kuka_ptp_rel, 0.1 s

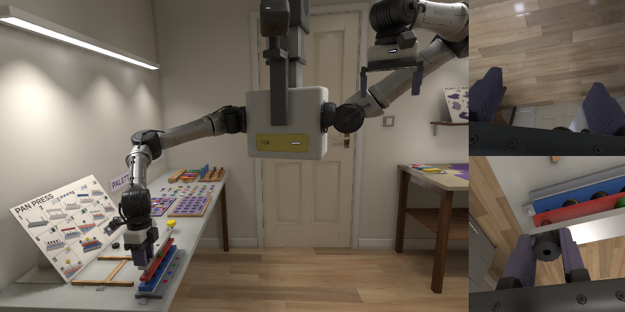R joints 77 42 -102 83 82 -69 117, 570 -282 902, 0 0 -100, -96 -27 0, 30. L joints -3 126 28 120 132 -90 41, 342 336 1347, 0 0 -100, 0 -100 0, 94. Torso joints 572. Base. Camera 1069 288 1333, -88 -44 -19, -44 90 -5

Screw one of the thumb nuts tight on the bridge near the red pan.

R: PTP_REL {A1 -0.38, A2 -0.07, A3 0.21, A4 -0.29, A5 -0.27, A6 0.11, A7 11.01}
R: GRIP(16.0)
L: PTP_REL {A1 -0.12, A2 -0.14, A3 -0.14, A4 0.32, A5 -0.25, A6 0.32, A7 0.15}
SET_torso({t1 2.7})
